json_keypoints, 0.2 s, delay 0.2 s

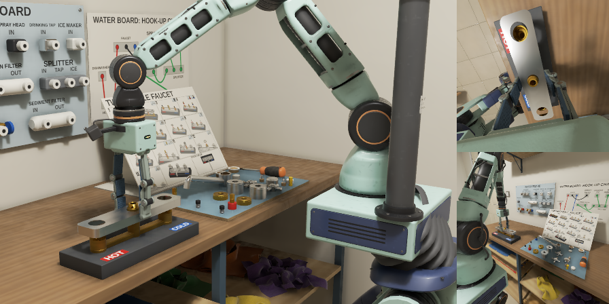R 416 338 96, -1 0 -100, 100 1 -1, 57. Base. Camera -403 1182 467, 55 -81 -21, -82 -57 1
{"arm": {"points": [416.6, 339.0, 216.5, 377.4, 338.1, 96.7, 454.5, 338.8, 96.2]}, "base": [0.0, 0.0, 0.000]}

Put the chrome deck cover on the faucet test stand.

{"arm": {"points": [416.3, 338.7, 205.9, 381.6, 337.9, 86.1, 449.5, 338.4, 85.7]}, "base": [-0.1, -0.1, 0.000]}
